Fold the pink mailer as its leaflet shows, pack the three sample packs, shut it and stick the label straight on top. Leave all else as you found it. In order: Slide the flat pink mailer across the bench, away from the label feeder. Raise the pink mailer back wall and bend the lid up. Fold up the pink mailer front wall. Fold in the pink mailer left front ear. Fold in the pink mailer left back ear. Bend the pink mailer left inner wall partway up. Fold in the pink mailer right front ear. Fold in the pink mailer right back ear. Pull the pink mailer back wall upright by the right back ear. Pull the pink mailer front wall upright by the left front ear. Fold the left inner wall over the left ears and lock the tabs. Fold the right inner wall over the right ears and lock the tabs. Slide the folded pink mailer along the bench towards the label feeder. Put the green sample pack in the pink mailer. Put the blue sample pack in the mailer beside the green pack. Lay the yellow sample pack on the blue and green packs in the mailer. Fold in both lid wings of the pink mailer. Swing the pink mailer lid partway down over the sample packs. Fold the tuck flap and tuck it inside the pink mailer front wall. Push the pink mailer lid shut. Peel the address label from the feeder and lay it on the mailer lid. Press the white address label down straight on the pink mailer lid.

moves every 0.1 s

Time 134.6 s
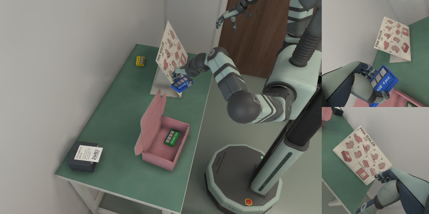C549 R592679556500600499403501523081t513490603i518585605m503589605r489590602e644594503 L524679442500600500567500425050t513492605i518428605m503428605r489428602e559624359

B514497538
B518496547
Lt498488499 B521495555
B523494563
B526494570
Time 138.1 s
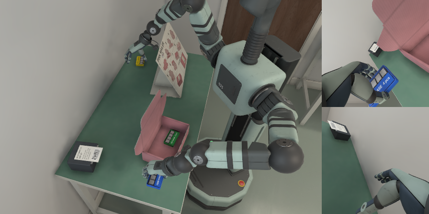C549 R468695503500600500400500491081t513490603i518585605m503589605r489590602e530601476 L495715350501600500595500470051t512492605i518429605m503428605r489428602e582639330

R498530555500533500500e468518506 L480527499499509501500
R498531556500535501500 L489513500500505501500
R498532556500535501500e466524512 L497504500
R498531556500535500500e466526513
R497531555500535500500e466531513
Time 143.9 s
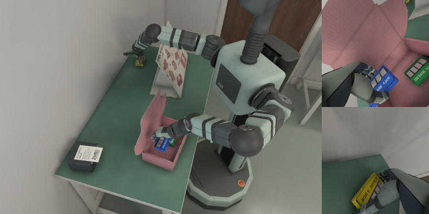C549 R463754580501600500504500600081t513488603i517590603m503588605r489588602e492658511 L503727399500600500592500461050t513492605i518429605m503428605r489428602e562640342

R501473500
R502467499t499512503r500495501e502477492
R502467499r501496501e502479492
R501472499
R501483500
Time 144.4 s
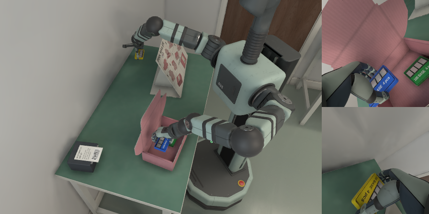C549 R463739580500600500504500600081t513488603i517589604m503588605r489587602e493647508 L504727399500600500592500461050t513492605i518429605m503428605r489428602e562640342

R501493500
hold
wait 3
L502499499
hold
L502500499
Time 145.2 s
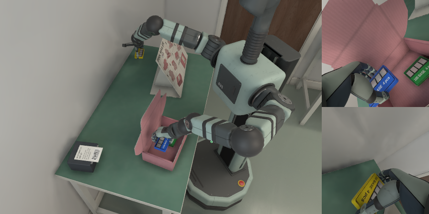C549 R463739580500600500504500600081t513488603i517589604m503588605r489587602e494646507 L504727399500600500592500461050t513492605i518429605m503428605r489428602e562640342

hold
hold
Rt498512503i500497501m501494501r500497501
L501507499t500489499i500505500m500503500
L502522499t500491499
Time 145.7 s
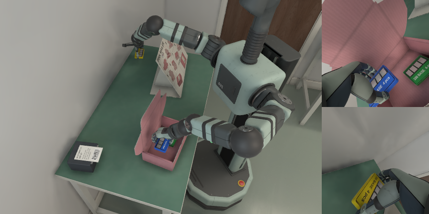C549 R463739580500600500504500600081t512488603i517590604m503588605r489587603e494646507 L504730398500600500592500461051t513492605i518428605m503428605r489428602e562641342

L502536500i500504500
L502544500t499492500r500501500
L502541500
Rt500511503m500493501 L502532499t499493500i500503500m500502500e493527500
L502524499e495523500
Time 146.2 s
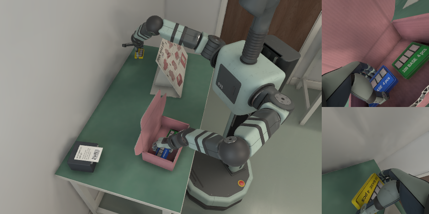C549 R463739580500600500504500600081t512488603i517590604m503588605r489587603e494646507 L504750398500600500592500461051t512492605i518428605m503428606r489428602e557655342

L501518500t500493500
L501513500
L501509500
L501505500
hold
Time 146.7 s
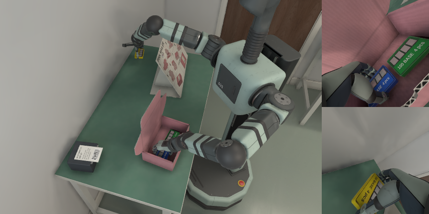C549 R463739580500600500504500600081t513488603i517589604m503587606r489587603e494646507 L504755399500600500592500461051t512492605i518428605m503428606r489428602e556660343

hold
L501499500
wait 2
L501500499
L501499500
hold
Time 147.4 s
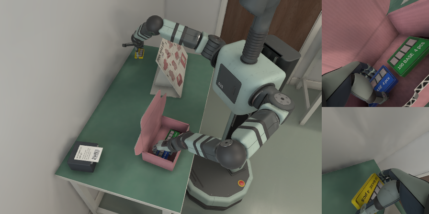C549 R463739580500600500504500600081t513488603i517589604m503587606r489587603e494646507 L504755399500600500592500461051t512492605i518428605m503428606r489428602e556660343

hold
Lt501493499
hold
R502496495500498500500 L502500499t501497500i500501500m500501500
R503492486500493500500 L502501498t499500500i500501500m500501500r500499500
R504488477500488501500 L502502498t499501500i500499500m500499500
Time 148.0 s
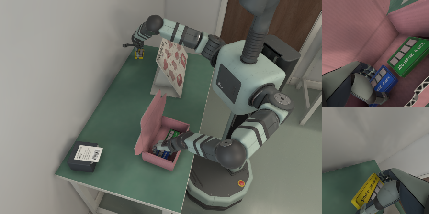C549 R463738577501600500500500600081t513488603i517589604m503587606r489587603e494644505 L504755399500600500592500461052t513493604i518428605m503428606r489428602e556660343

R504485469500484500500
R505482462500481500500 L502496499t500501500i500499500m500498500r500498500
R505479457500478500500 L501488500t500502500i500499500m500498500
R506477453500475500500 L501476500t500505500i500495500m500495500r500494500
R507475448500472500500 L502463500t500506500i500494500m500494500r500494500
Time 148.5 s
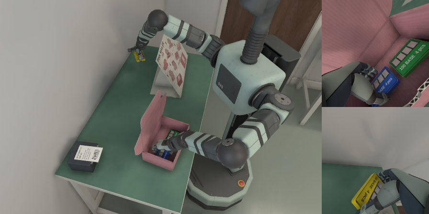C549 R465729557500600500464500593081t513488603i517589604m503587606r489587603e498629491 L504751398500600500592500461057t512495604i518426605m503425606r489425602e556656342

R508473444500471500500 L501452500i500495500
R508472441500470499500 L501448500e512463501
R508471438500468499500 L504456494500497499500e516472496
R508471437500466500500 L508474483500494499500t500501500e519485490
R508470436499466500500 L515488465500489500500
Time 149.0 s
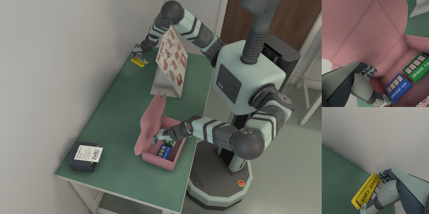C549 R468714526500600501419500559081t513488603i517589604m503587606r489587603e514612475 L505729395500600500594500465067t512500604i518421605m503420606r489420602e564641340

R508469435499466499500 L522494447500484500500
R509469434500465499500 L527495435500480500500
R509469435500465500500 L529496429500478500500
R508471437500467500500e536486487 L527497435500480500500e554509477
R507472440500468499500e532490488 L522498447500483500500e545511484
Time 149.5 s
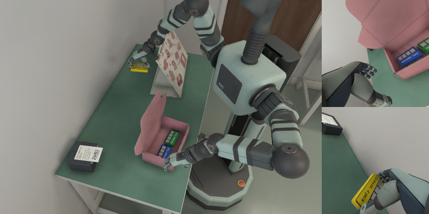C549 R472699492500600501400500501081t513488603i517589604m503587606r489587603e536600468 L518727363500600500600500499067t512501604i518421605m503420606r489420602e590641326

R506473442499469499500e529493492 L515499464499488500500e529508491
R505475446499470499500 L506499484
R505477450499472499500
R505479455499475500500
R505480460499478500500
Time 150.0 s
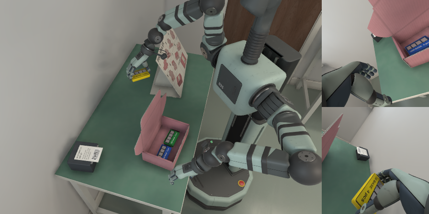C549 R475686463500600500413500450081t513488603i517589604m503587606r489587603e548598465 L522726354500600500600500509067t512501604i518421605m503420606r489420602e598644324

R505482465500481500500 L501500501
R504486471500485500500
R503490478499488500500
R502493486499492500500
hold
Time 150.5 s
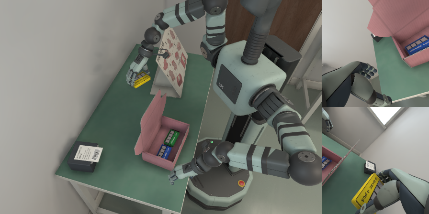C549 R477679449500600500429500429081t513488603i517589604m503587606r489587603e550597465 L522727354500600500600500509067t512501604i518421605m503420606r489420602e598644324

hold
hold
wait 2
R500500503 L500499502
L499498503
hold
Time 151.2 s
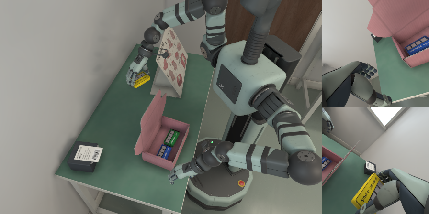C549 R477679449500600500430500429081t513488603i517589604m503587606r489587603e550597465 L521726354500600500600500509067t512501604i518421605m503420606r489420602e598643324

hold
hold
hold
B499505494
L501500501 B496513483
B494523470
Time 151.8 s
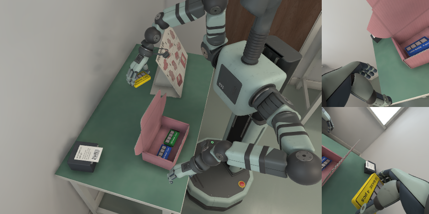C549 R477680450501600500428500430081t513488603i517589604m503587606r489587603e552597465 L520726355500600499600500507067t512501604i518421605m503420606r489420602e597643323

B491532458
L503499498 B490540448
B488547439
B488553432
B487557426
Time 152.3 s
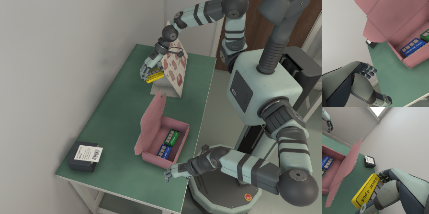C549 R494679456500600500416500446081t513488603i517589604m503587606r489587603e569597456 L517726354500600500599500487067t512501604i518421605m503420606r489420602e585643308

B487560422
B486561421
B486561421
B487559423
B488555428
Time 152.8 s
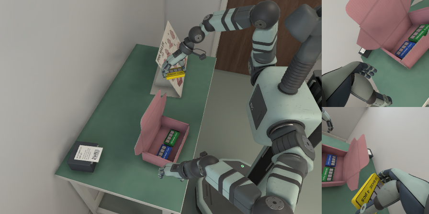C549 R518679459500600500404500472081t513488603i517589604m503587606r489587603e590597438 L512726355500600500592500460067t512501604i518421605m503420606r489420602e564643292

B488550434
B489544442
B491537452
B493528463
B495518476
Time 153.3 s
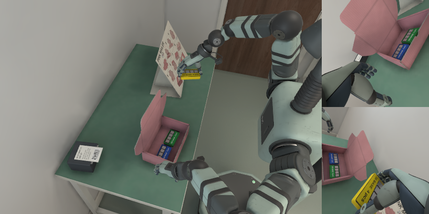C549 R535679457500600500400500491081t513488603i517589604m503587606r489587603e601597423 L508726356500600500582500442067t512501604i518421605m503420606r489420602e546643285

B497509488
hold
hold
hold
hold
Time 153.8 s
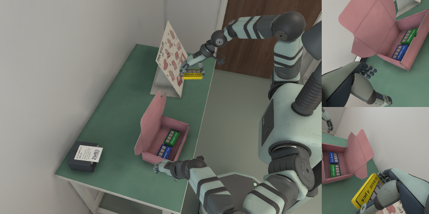C549 R537679458500600500400500494081t513488603i517589604m503587606r489587603e602597421 L507726357500600500580500441067t512501604i518421605m503420606r489420602e545643284

hold
hold
hold
hold
hold
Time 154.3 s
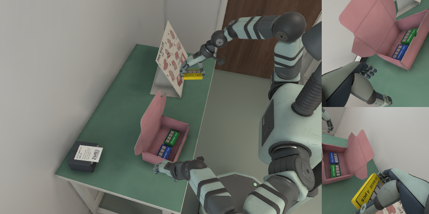C549 R537679457500600500400500494081t513488603i517589604m503587606r489587603e602597421 L507726357500600500581500441067t512501604i518421605m503420606r489420602e545643284

Re505497507
Re510495513
R500501498500501500500e510495513
R496509491500503500500e502499505
R491517482500505500500
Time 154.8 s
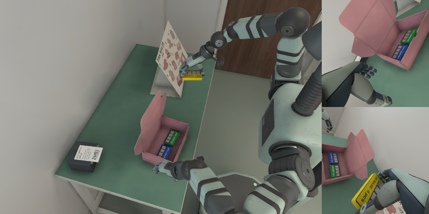C549 R536681456500600500400500495081t513488603i517589604m503587606r489587603e606595425 L508726357500600500580500441067t512501604i518421605m503420606r489420602e545643284

R486526473500507500500e484507488
R481532467500508501500e483507493
R479538462500510501500e480509498
R478541458500511501500e474513499
R476543455500512500500e466518499
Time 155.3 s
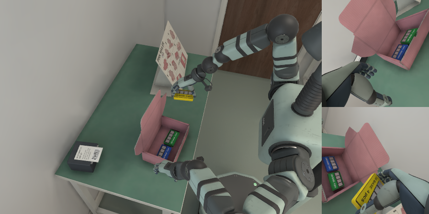C549 R526699438500600500401500511081t513488603i517589604m503587606r489587603e596600421 L507726357500600500580500441067t512501604i518421605m503420606r489420602e545643284

R475543455499512501500e461523499
R477540458499511501500e460528499
R486525473500508501500e473521499
R496509491
R502500500
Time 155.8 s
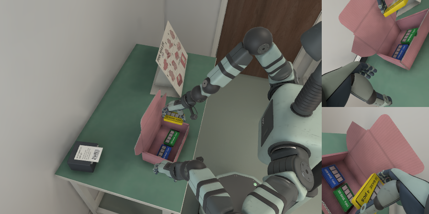C549 R516714422500600500404500527081t513488603i517589604m503587606r489587603e582609421 L507727356500600500581500441067t512501604i518421605m503420606r489420602e545643284

hold
hold
hold
R499502498500499500500
R498506492500498500500e490507507
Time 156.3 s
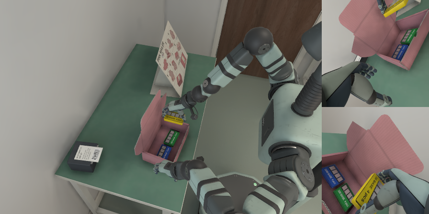C549 R516715421500600500404500526081t513488603i517589604m503587606r489587603e581610420 L507726357500600500580500441067t512501604i518421605m503420606r489420602e545643284

R496511485500498501500e484512514
R493515479500498501500e478519519
R491517475499499502500e474526522
R492515475499500502500e473531524
R493512478499503502500t498511503r500496501e473535526
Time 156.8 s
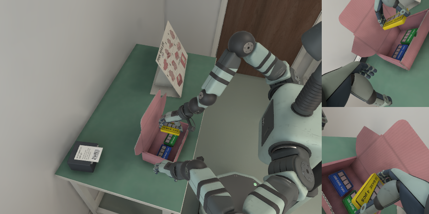C549 R511722410498600500403498524081t513488603i517589604m503587606r489587603e571620430 L507727357500600500580500441067t512501604i518421605m503420606r489420602e545643284

R494508484499505501500e475538526
R496506493500507500500e479539524
R498505501500508499500e484537521
R500504506500508498500e488533518
R502503508501506498500e492525513
